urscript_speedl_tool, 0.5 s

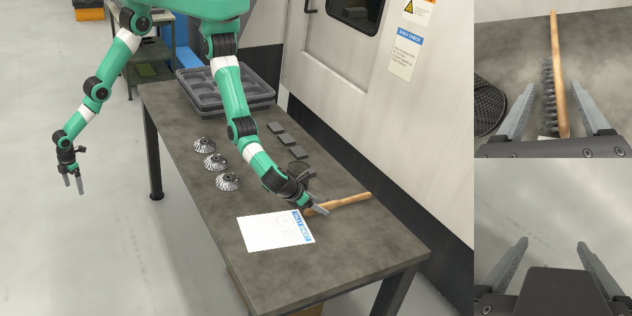R -644 1131 1333, 0 100 0, -82 0 57, 80. L 308 890 997, 69 66 30, 40 0 -92, 56. Base. Camera 1627, 2 58 81, 100 -4 0

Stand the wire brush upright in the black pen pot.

speedl(in_tool([0.000, 0.000, 0.000, 0.00, 0.00, 0.00]), a=5) # right
rq_move(0) # right
speedl(in_tool([0.068, 0.003, -0.010, 0.00, -0.26, 0.00]), a=5) # left
rq_move(76) # left
set_base([0.000, 0.000, 0.000])
